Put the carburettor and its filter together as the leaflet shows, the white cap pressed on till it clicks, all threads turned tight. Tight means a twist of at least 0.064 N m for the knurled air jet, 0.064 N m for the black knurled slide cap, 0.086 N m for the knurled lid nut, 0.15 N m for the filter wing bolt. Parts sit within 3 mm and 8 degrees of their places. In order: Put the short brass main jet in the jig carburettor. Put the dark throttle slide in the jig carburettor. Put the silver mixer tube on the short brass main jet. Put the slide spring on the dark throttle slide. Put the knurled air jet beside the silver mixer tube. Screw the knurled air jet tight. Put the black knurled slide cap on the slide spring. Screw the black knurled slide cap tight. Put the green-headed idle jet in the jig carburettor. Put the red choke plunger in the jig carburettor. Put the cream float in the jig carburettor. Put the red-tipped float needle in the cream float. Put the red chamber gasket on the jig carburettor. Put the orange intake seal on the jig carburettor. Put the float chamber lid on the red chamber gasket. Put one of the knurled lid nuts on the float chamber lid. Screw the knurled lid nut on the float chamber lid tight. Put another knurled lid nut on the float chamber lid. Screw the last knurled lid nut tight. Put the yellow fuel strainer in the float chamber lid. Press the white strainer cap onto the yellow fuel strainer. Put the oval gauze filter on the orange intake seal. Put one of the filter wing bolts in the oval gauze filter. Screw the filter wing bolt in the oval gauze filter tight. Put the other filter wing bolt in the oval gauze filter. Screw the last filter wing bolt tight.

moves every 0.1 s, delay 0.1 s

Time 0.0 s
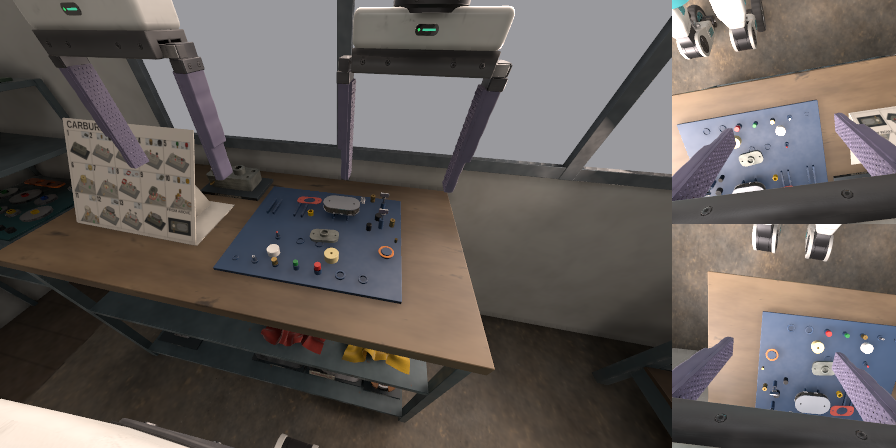C542 R522543318500600500403500524128e573488265 L447540321500600500403500524128e393486270 E514542

hold
R500498500 L500498500
R500492500e500492500 L500492500e500492500
R500485500e500484500 L500485500e500484500
R500479500e500480500 L500479500e500479500
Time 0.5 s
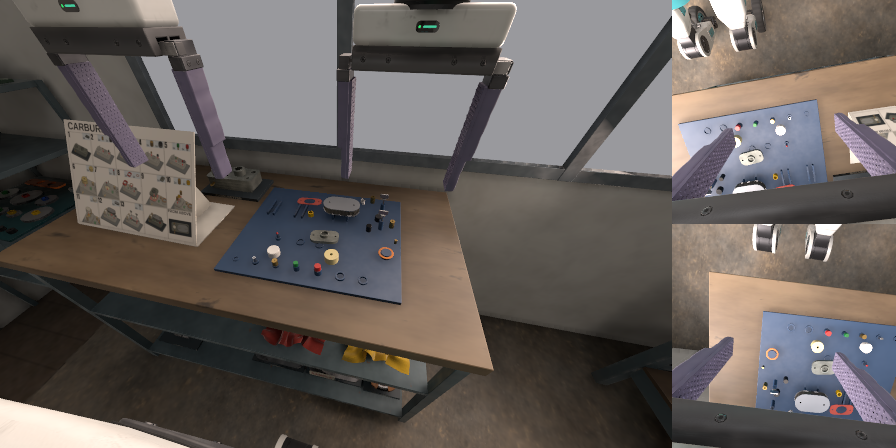C542 R522543318500600500403500524128e573489265 L447540321500600500403500524128e394487269 E514542

R500475500e499479500 L500474500e501478500
R500475500e499478500 L500475500e501478500
R500478500e500479500 L500479500e500479500
R500480500e500479500 L500480500e500479500
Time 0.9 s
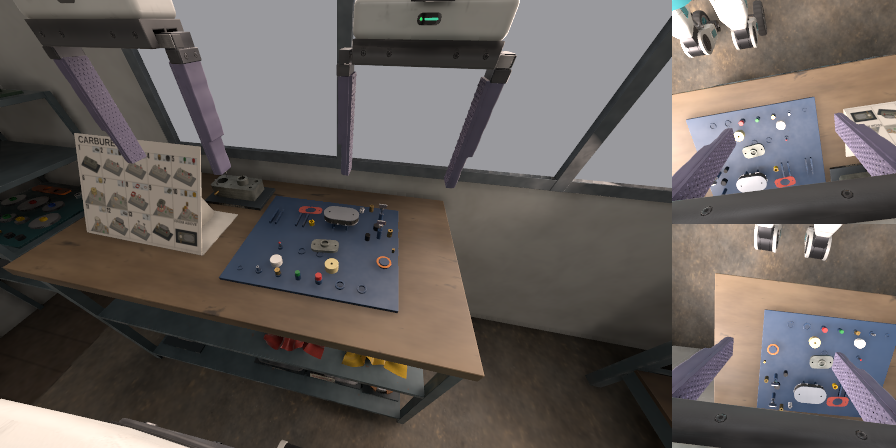C542 R522542318500600500403500524128e573489265 L446538321500600500403500524128e394487270 E514542

R500480500e500479500 L500480500e500479500
R500480500e500479500 L500480500e500479500
R500480500e500480500 L500480500e500480500
R500480500e500480500 L500480500e500480500
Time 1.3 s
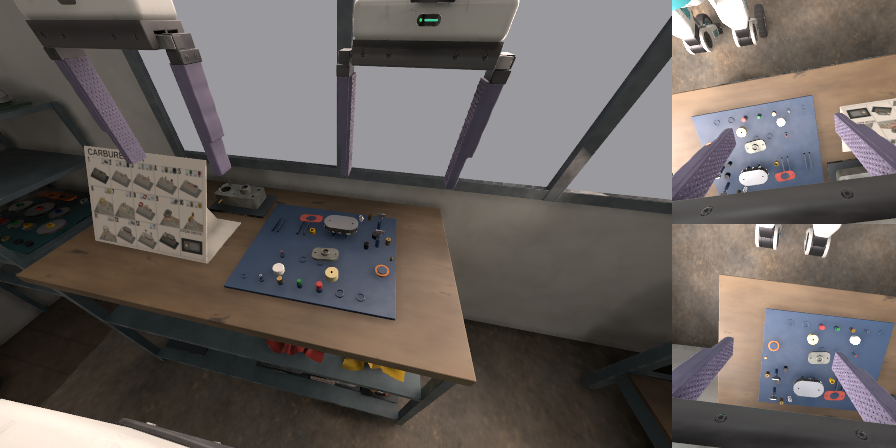C542 R522542318500600500403500524128e573489265 L447538321500600500403500524128e394487270 E514542

R500483500e501480500 L500484500e499481500
R500490500e502484501 L500490500e498485501
hold
L500500500
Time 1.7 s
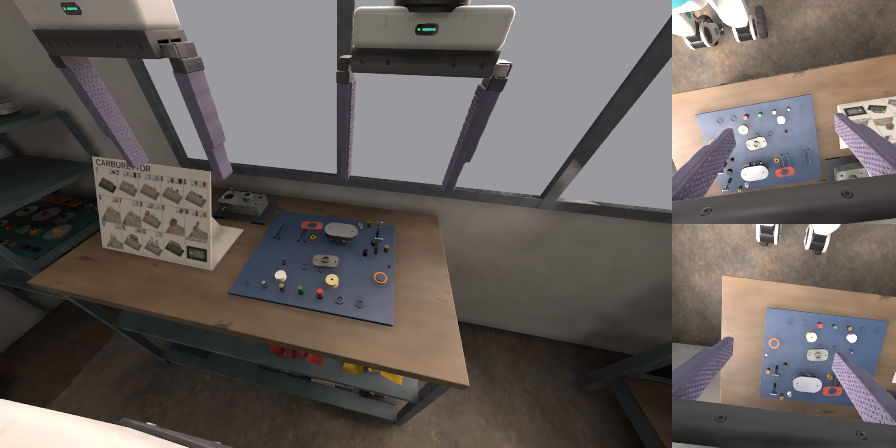C542 R522544319500600500403500524128e573489265 L446540321500600500403500524128e394486270 E514542

hold
hold
hold
R500499500 B500500499
B501500495
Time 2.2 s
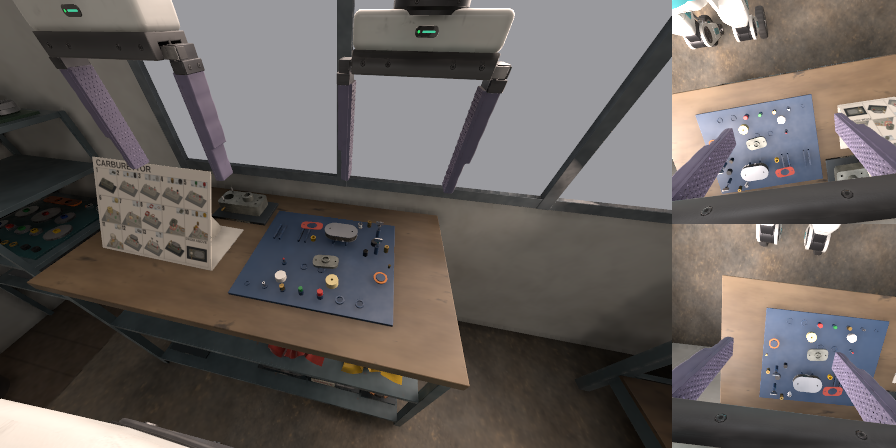C542 R522544318500600500403500524128e574488265 L446540321500600500403500524128e393486270 E514542

B501500489
B502500481
B503500474
R501500500 L501500501 B503500468
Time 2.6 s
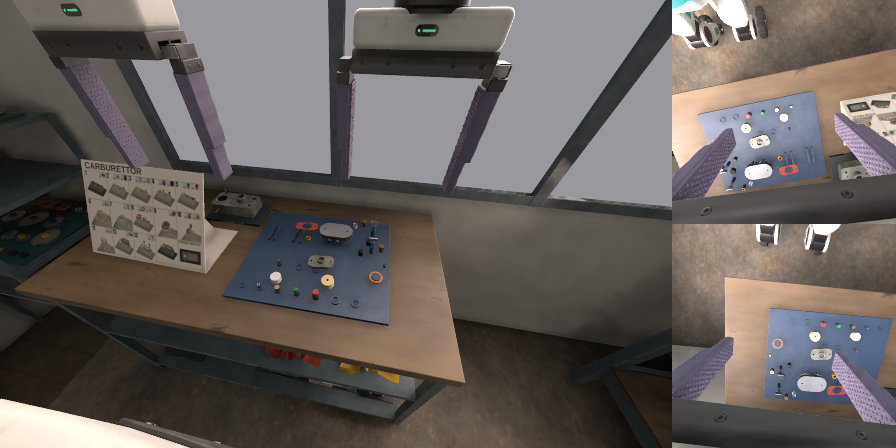C542 R522543318500600500403500524128e574488265 L447540321500600500403500524128e393486270 E514542

L501500501 B503500462
B504500456
B505500451
B506499445
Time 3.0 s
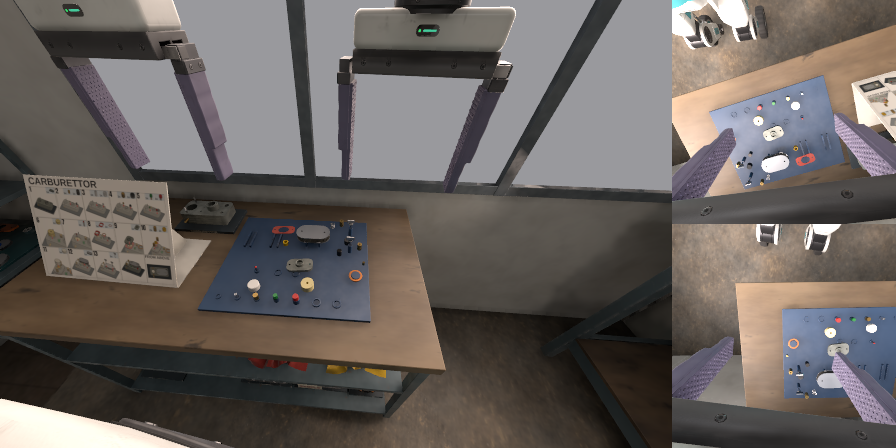C542 R522543318500600500403500524128e574488265 L447540321500600500403500524128e394486270 E514542

R501500500 L501500500 B507499440
B507500436
B507500432
B507500428
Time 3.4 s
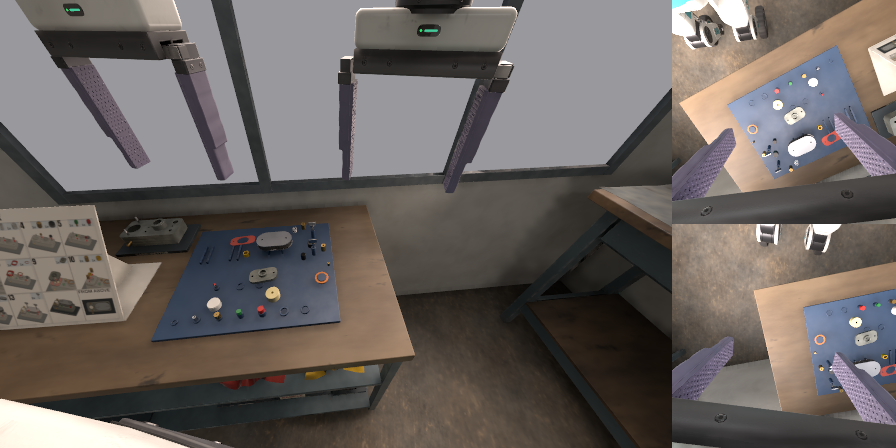C542 R522544318500600500403500524128e574488265 L447540321500600500403500524128e394486270 E514542

B507499425
B508499422
B508499420
B508500419
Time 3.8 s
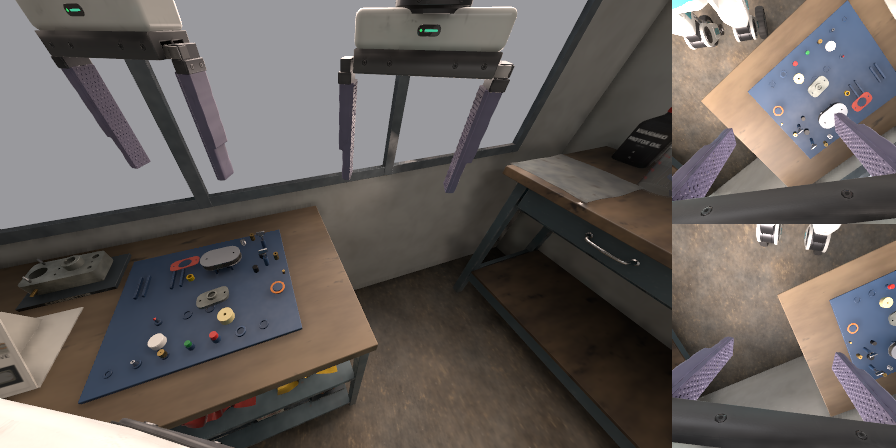C542 R522543318500600500403500524128e574488265 L447540321500600500403500524128e394486270 E514542

L500500500 B508500419
B508499418
B509499418
B509499419
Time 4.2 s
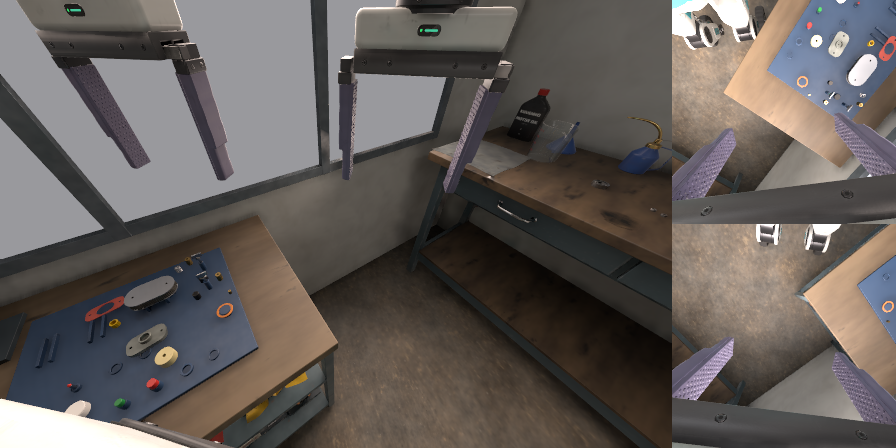C542 R522543318500600500403500524128e574488265 L447540321500600500403500524128e394486270 E514542

B508500421
B507500423
B507499426
B507499429
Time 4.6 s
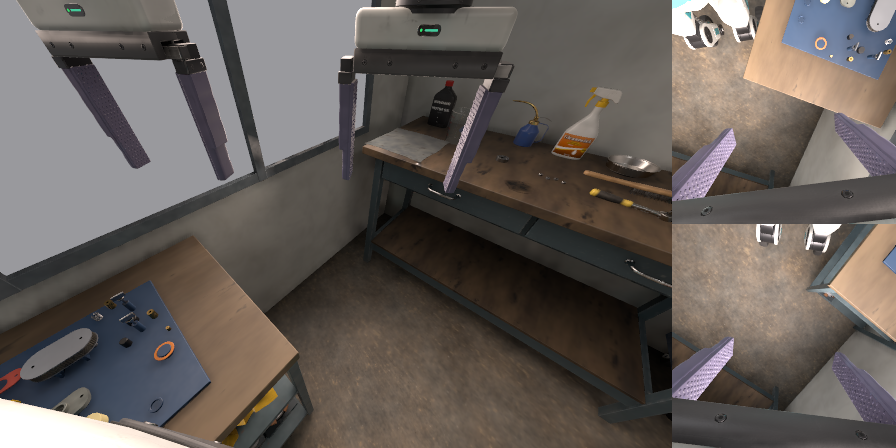C542 R522543318500600500403500524128e574488265 L447540321500600500403500524128e394486270 E514542

B507500432
B507500436
B506500440
B506500445
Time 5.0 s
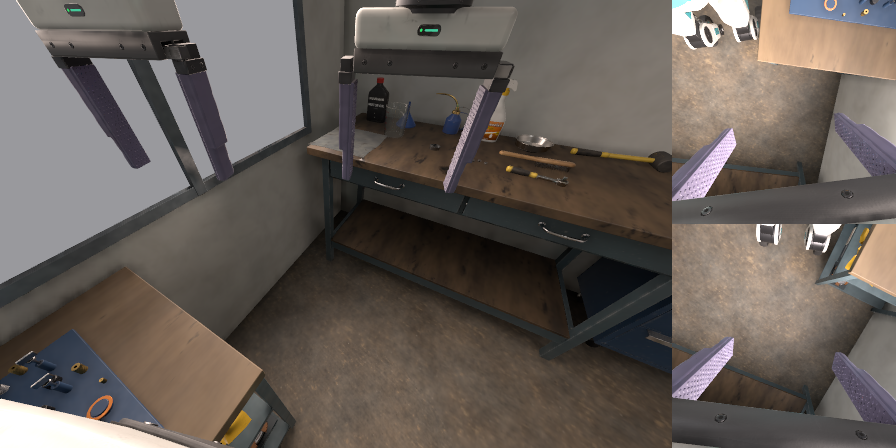C542 R522543318500600500403500524128e574488265 L447540321500600500403500524128e394486270 E514542

B505499451
B504499457
B504500463
R499500500 B503500469
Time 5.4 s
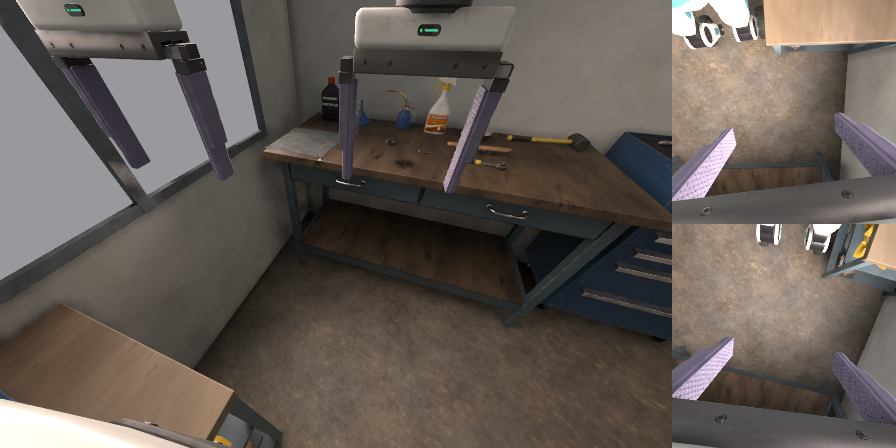C542 R522543318500600500403500524128e574488265 L447540321500600500403500524128e394486270 E514542

L499500500 B503500475
B502500482
L499500500 B501500488
R499500500
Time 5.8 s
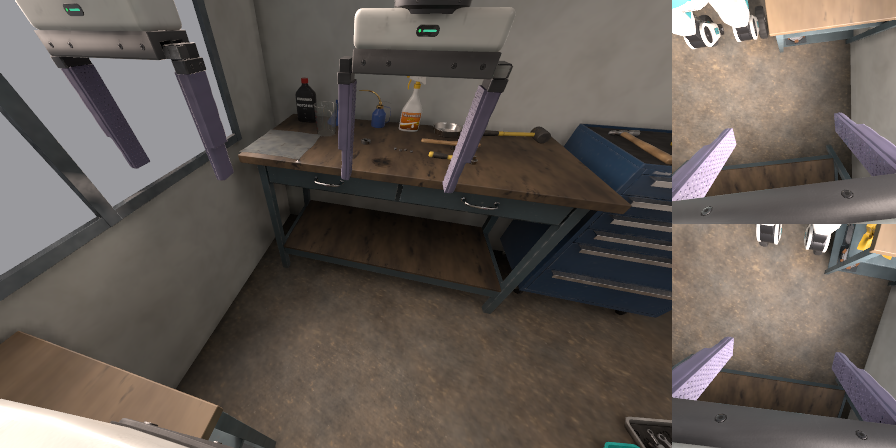C542 R522544319500600500403500524128e574488265 L447540321500600500403500524128e394486270 E514542

L499500499 B496500499
B487500501
B477500500
B468500500
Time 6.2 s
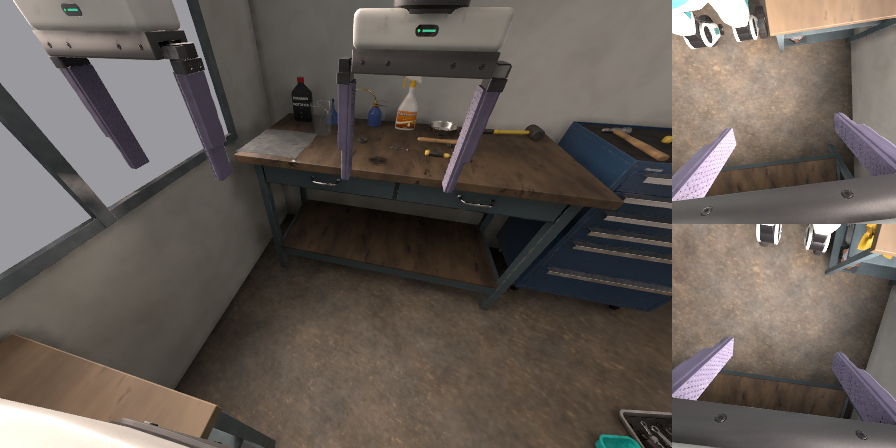C542 R522544318500600500403500524128e573488265 L447540321500600500403500524128e393486269 E514542

B459500500
B452500500
B446500500
B441500500
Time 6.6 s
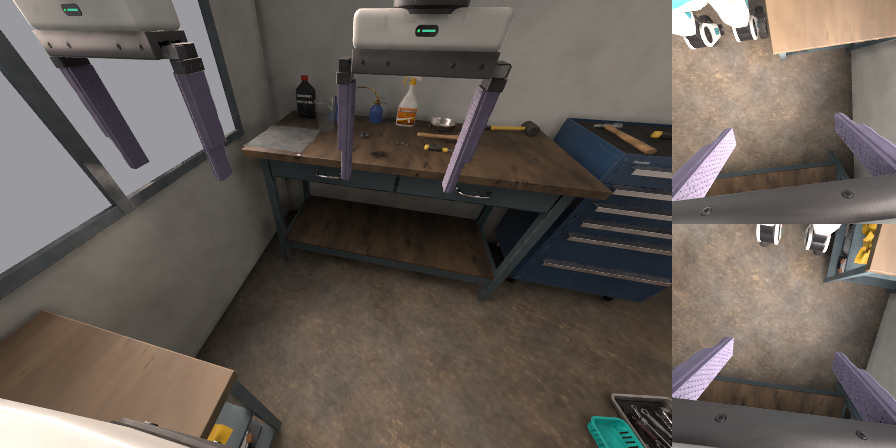C542 R522544319500600500403500524128e573488265 L447540321500600500403500524128e393486269 E514542

B437500499
B434500499
B433500500
B434500500
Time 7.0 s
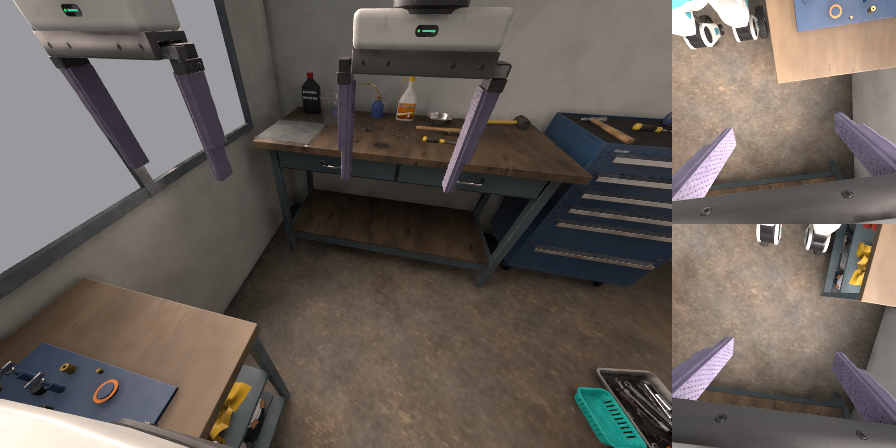C542 R522544319500600500403500524128e574488265 L447540321500600500403500524128e393486270 E514542

B436500500
L500500501 B440500500
B444500500
B450500500
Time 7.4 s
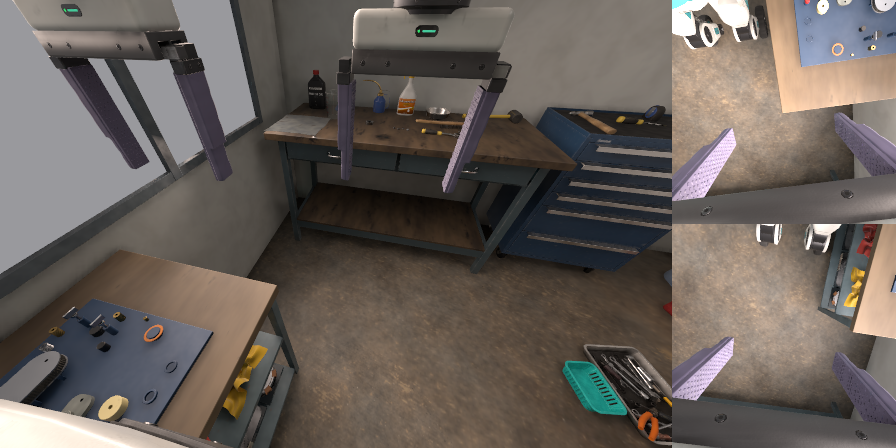C542 R522543319500600500403500524128e574488266 L447540321500600500403500524128e393486270 E514542

B457500500
B465500500
B474500500
B483500500
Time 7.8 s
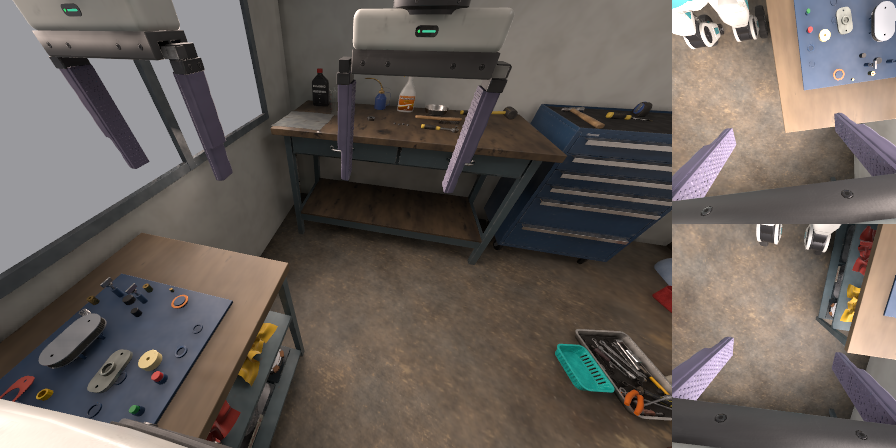C542 R522543319500600500403500524128e574488266 L447540321500600500403500524128e393486270 E514542

B492500500
B499500508
B501500524
B501500541
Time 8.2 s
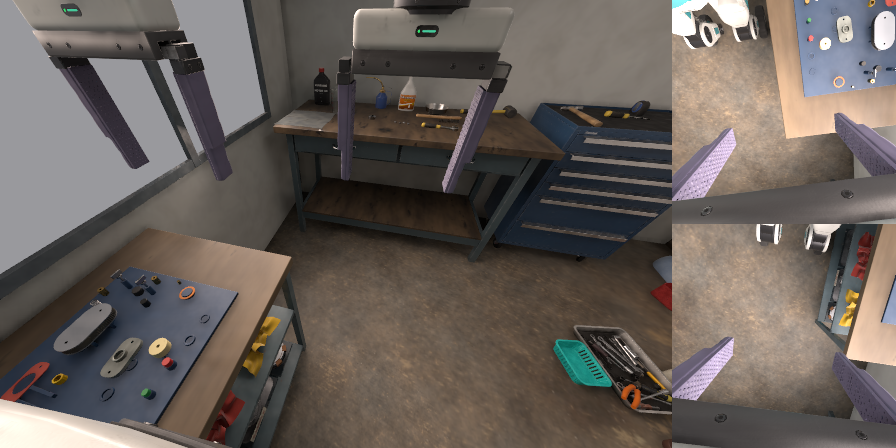C542 R522543319500600500403500524128e573488266 L446540321500600500403500524128e393486270 E514542

R497499499 L498500499 B500500553
L498500499 B499500558
B499500555
B500500545
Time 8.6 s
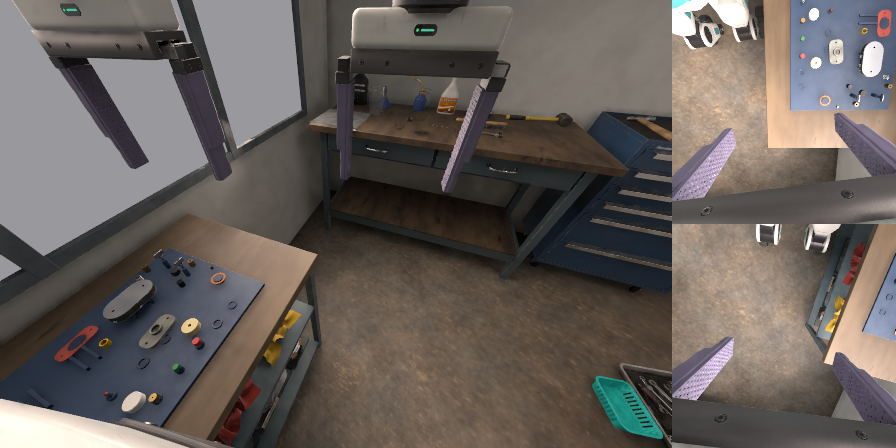C542 R521543319500600500403500524128e573488265 L446540321500600500403500524128e393486270 E514542

B500500529
B500500511
R502500500 L502500500
hold
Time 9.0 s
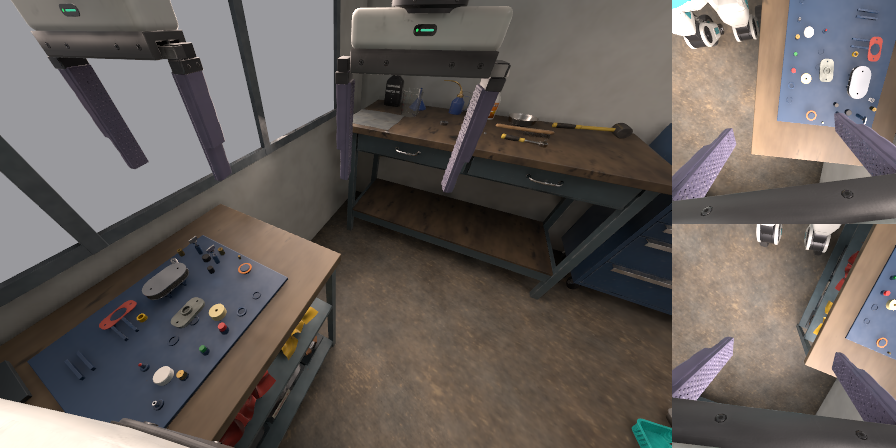C542 R521543319500600500403500524128e573488266 L446540321500600500403500524128e393486269 E514542

hold
hold
hold
hold
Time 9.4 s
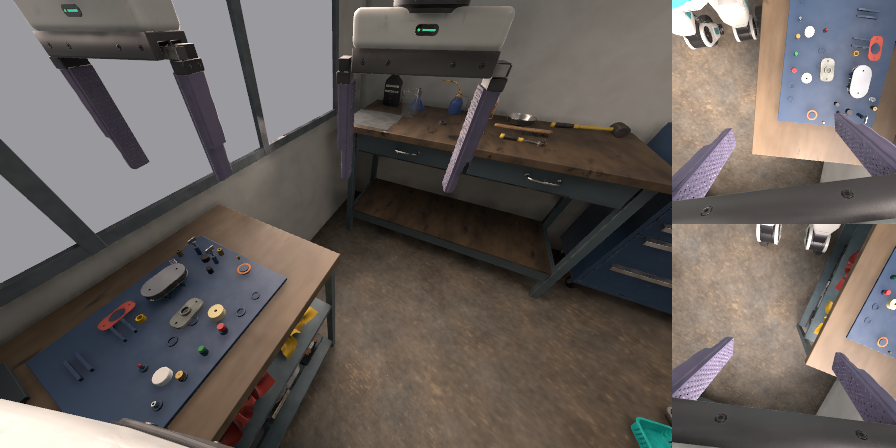C542 R522543319500600500403500524128e574488265 L447540321500600500403500524128e393486270 E514542

E503500
E519499
E548497
E582494
E612492
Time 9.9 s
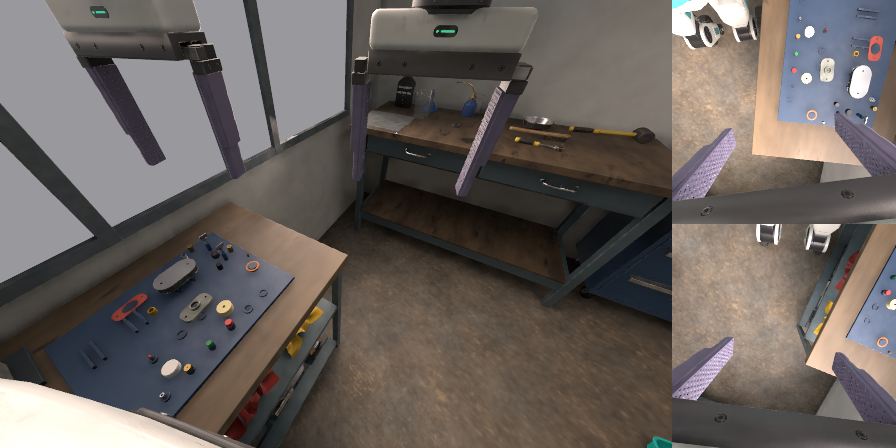C541 R529543317500600500405500532128e576488260 L454540325500600500405500531128e397486278 E518542

E630491
E635490
E625491
E602493
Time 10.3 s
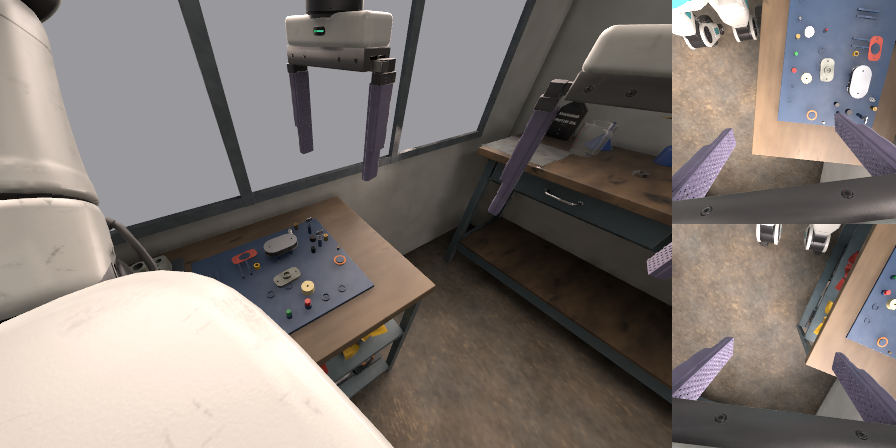C539 R569544290500600500434500575128e582489217 L509541335500600500434500575128e436487323 E548540

E568495
hold
hold
hold
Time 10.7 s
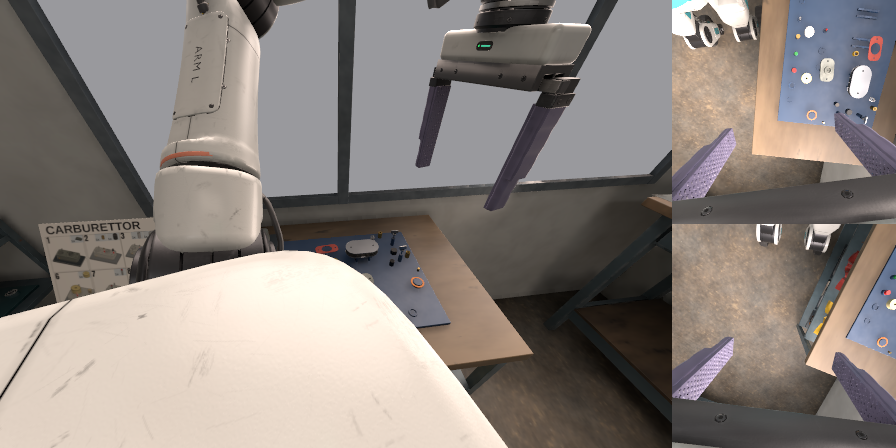C538 R587545261500600500465500594128e572490189 L546542325500600500465500593128e473488339 E569538

hold
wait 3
L500500501
L499500507500498500500
L497500516500495500500e495499499
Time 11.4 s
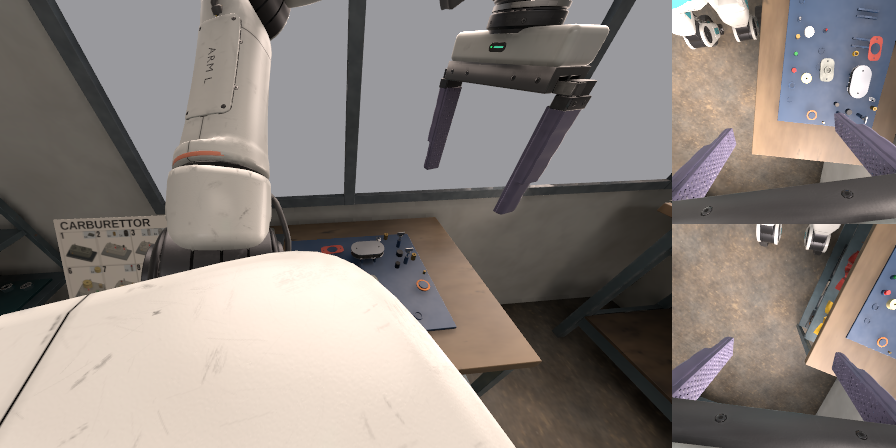C538 R587545260500600500466500594128e572490187 L548542324500600500466500594128e475488340 E570538

L495499526500493500500e491497497
L491499534500491500500e488497496
L486500541501489501500e486497496
L482499547501487501500e485497496
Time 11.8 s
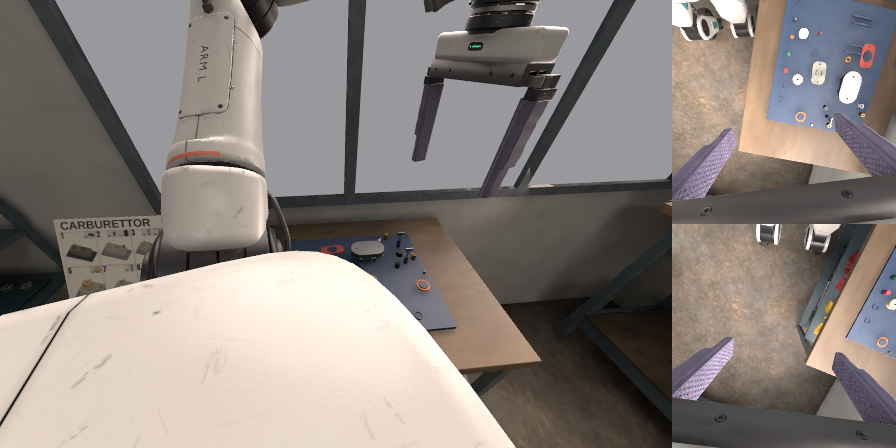C538 R587545260500600500466500594128e572490188 L545542335500600499456501590128e471487339 E570538

L477499549501486500500e483498496
L473500548501486500500e482499495
L471500544501487500500e484499495
L472500538501489500500e486499496
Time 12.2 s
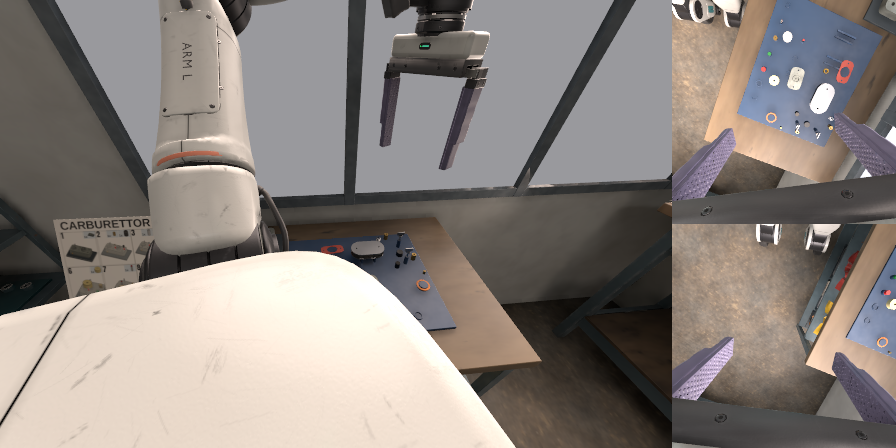C538 R587545260500600500466500594128e572490187 L536542356500600500439500579128e464487337 E570538

L475501530500491500500e489500497
L481501521500493500500e492500497
L489500512501496501500e496499498
L495500505e499499499
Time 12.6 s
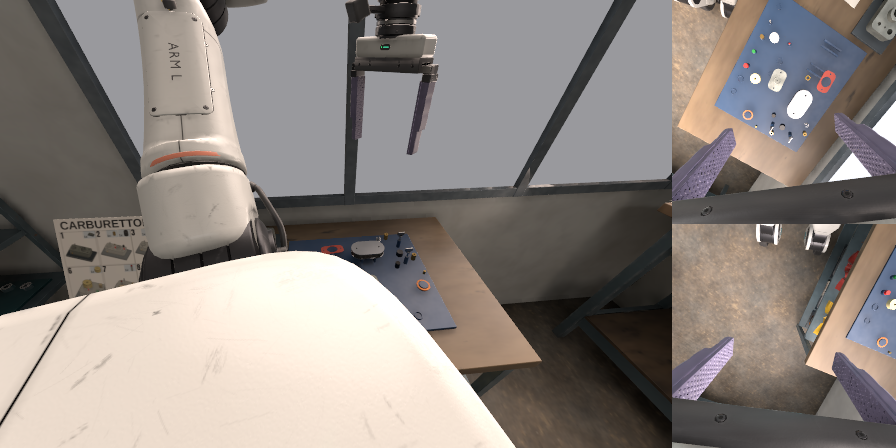C538 R587545260500600500466500594128e572490187 L525542370501600499428501569128e459487336 E570538

hold
hold
hold
hold
L498501502500499499500
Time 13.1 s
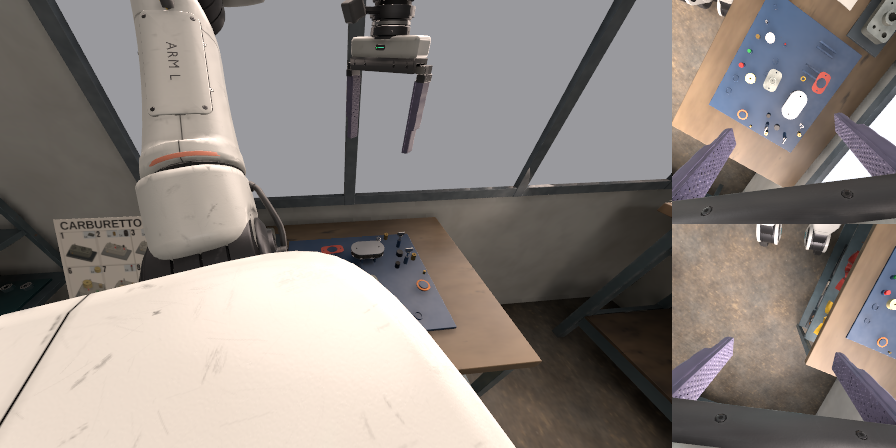C538 R587545260500600500466500594128e572490187 L524542371500600500427500569128e458487336 E570538

L493504506499499499500
L488507510498498498500
L484511514498497498500
L481516516498497498500
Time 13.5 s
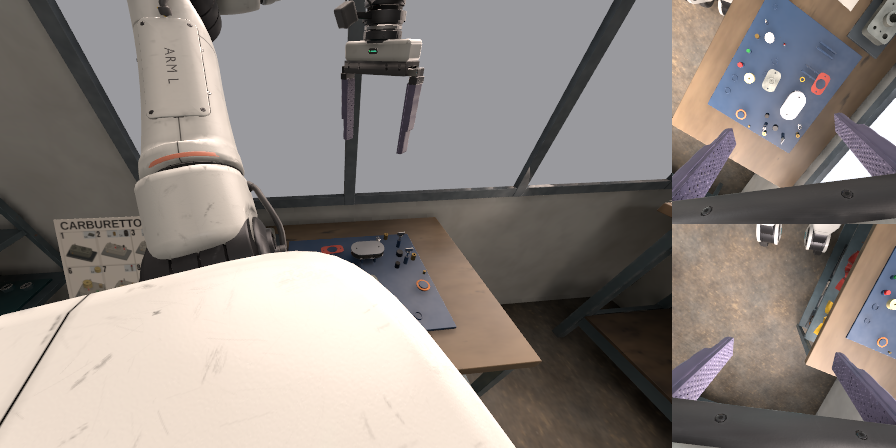C538 R587545260500600500466500594128e572490188 L521544374502600499426502567128e455489338 E570538

L479521516497497497500
L478527516496497497500
L478533515495498497500
L482539513495499497500e483534513
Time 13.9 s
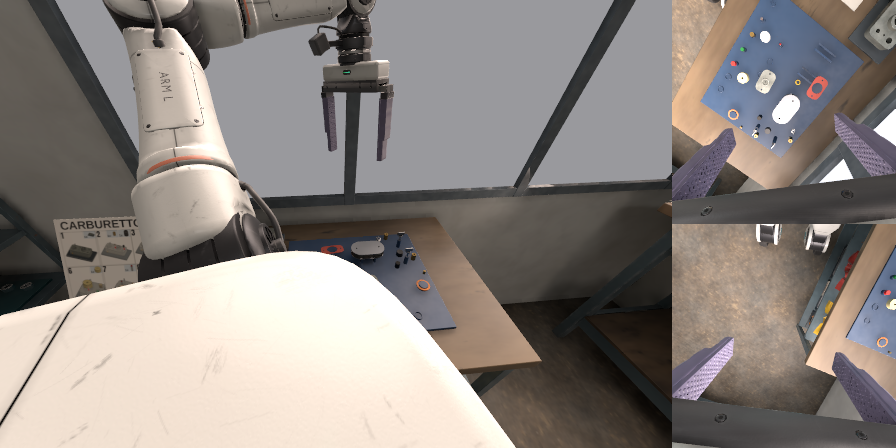C538 R587545260500600500466500594128e572490187 L512553381507600494423509563128e447498342 E570538

L488544509494500497500e486539515
L494549505494503498500e492540515
L502551500494505498500e498541515
L511551495494507499500e505542515
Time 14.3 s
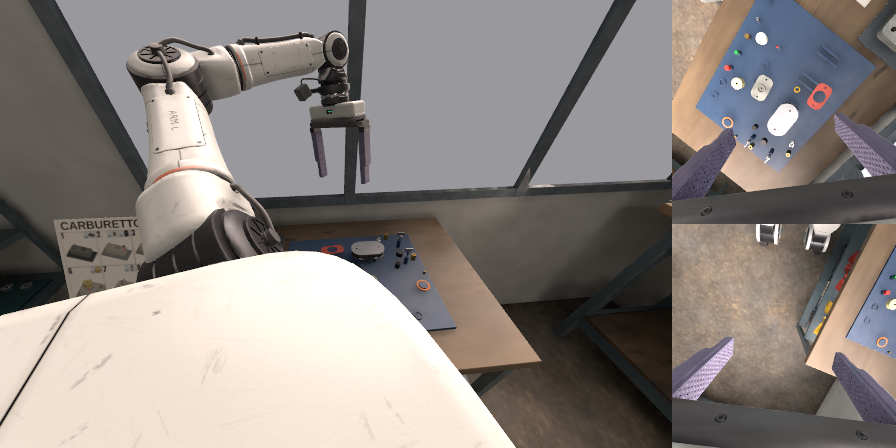C538 R587545260500600500466500594128e572490187 L506572385512598484424519563128e441515348 E570538

L519549492496510499500e511542515
L527546489498512499500e518538515
L534540487499513499500e524532514
L538534485501514500500
